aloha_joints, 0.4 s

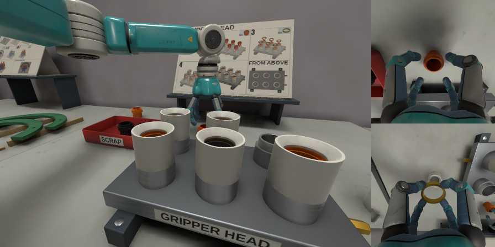R joints 88 49 -64 103 97 -97 10, 441 -144 182, 1 0 -100, 45 89 1, 43, tips 0 -27 123, 28 0 123, 0 29 123, -28 0 122. L joints 75 48 -66 80 -95 89 19, 545 241 69, 0 -1 -100, 89 -45 1, 66, tips 0 40 123, 39 0 123, 0 -40 123, -39 0 123. Torso joints 406. Base. Head 34 21. Camera 155 52 218, 78 52 -35, 56 -83 0
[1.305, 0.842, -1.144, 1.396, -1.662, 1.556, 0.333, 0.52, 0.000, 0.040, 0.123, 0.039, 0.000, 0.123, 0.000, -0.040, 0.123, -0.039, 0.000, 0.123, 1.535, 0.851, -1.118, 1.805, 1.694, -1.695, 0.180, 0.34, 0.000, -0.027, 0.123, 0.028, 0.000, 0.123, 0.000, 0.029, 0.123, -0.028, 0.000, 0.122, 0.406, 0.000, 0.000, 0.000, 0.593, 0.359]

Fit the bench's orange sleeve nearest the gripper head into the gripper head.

[1.269, 0.824, -1.161, 1.380, -1.690, 1.512, 0.326, 0.53, 0.000, 0.040, 0.123, 0.040, 0.000, 0.123, 0.000, -0.041, 0.123, -0.040, 0.000, 0.123, 1.535, 0.851, -1.118, 1.806, 1.694, -1.696, 0.180, 0.22, -0.001, -0.013, 0.117, 0.010, 0.003, 0.115, -0.006, 0.004, 0.112, -0.004, 0.003, 0.111, 0.406, 0.000, 0.000, 0.000, 0.592, 0.359]
